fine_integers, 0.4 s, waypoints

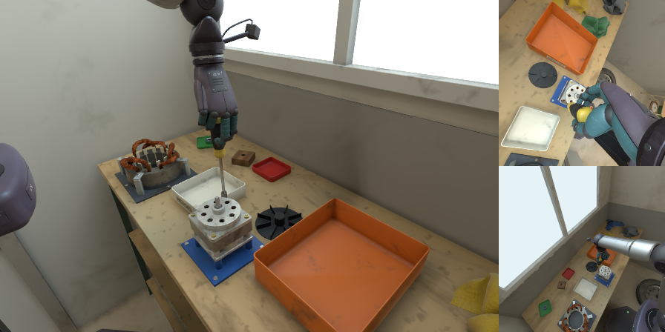R 508 -162 1120, 1 47 -88, -16 -87 -46, 33, tips 16 24 124, 24 71 125, 6 73 125, -10 41 57, -22 42 51. Base. Camera 221 -652 1360, 51 69 -51, 78 -62 -5
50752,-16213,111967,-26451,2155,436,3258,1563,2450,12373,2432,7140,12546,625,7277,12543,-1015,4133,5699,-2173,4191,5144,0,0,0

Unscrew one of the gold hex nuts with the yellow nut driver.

50996,-15925,111906,-23751,-13169,4072,1753,1605,3852,12057,2307,6110,12259,630,6100,12169,-1038,4154,5688,-2113,4109,5187,-1,8,1
